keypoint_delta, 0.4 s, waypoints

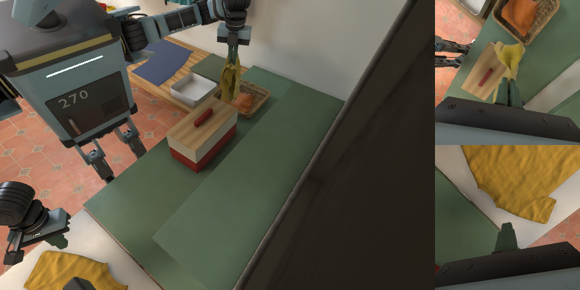R -424 648 170, 6 99 -12, -93 1 -38, 0. L 61 432 759, 0 100 -1, 98 0 -21, 3. Base. Camera 817, 1 78 63, 100 -1 0

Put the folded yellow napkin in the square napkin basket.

R500500500 L574533623503500492501501510 B500500500
